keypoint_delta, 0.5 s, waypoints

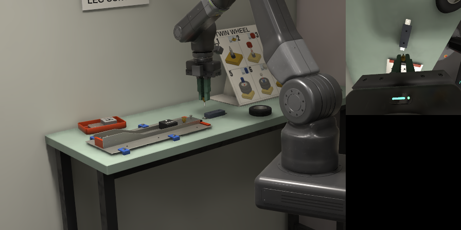R 84 456 1868, 0 100 0, 81 -1 -59, 11. Camera 535, -1 27 96, 100 5 0

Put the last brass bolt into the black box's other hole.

R432500442505500477494500524
